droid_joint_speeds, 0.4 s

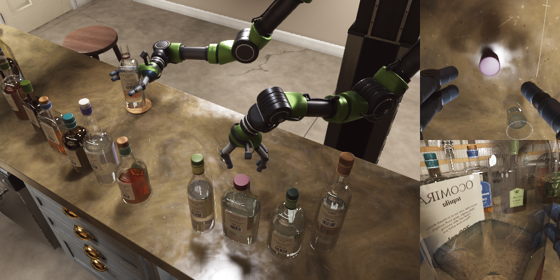R joints 70 30 57 87 -90 -2, 508 -754 126, 94 -33 -6, -33 -94 1, 119, tips 0 -69 145, 12 68 147, -12 67 147. L joints -35 38 74 16 -75 155, 609 -179 107, 1 0 -100, 50 -87 0, 69, tips 0 43 145, 12 -43 146, -12 -42 146. Torso joints 686. Camera 1288 190 959, -58 -42 -70, -55 83 -4

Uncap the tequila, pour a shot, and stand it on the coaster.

[0.03, -0.05, 0.09, 0.00, -0.03, 0.05, 0.04, 0.000, 0.000, 0.000, 0.000, 0.000, 0.000, 0.000, 0.000, 0.000, -0.01, -0.01, 0.05, -0.01, -0.03, 0.02, 0.45, 0.000, 0.000, 0.000, 0.000, 0.000, 0.000, 0.000, 0.000, 0.000, 0.000]
